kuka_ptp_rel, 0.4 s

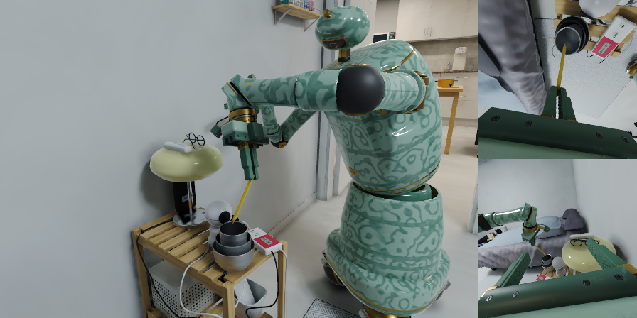R joints 54 32 -20 141 -144 63 -10, 559 -75 859, 58 81 -7, 81 -58 0, 110. L joints 124 44 -94 100 140 -149 -121, 607 301 740, -3 50 -87, -83 -50 -26, 6. Torso joints 28. Camera 734 936 965, -15 -95 -28, -99 16 -3

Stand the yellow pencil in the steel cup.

R: PTP_REL {A1 0.15, A2 -0.02, A3 -0.02, A4 -0.01, A5 -0.02, A6 0.09, A7 0.05}
L: PTP_REL {A1 -5.17, A2 -0.69, A3 -2.84, A4 -1.18, A5 -13.30, A6 11.67, A7 -7.68}
L: GRIP(0.4)
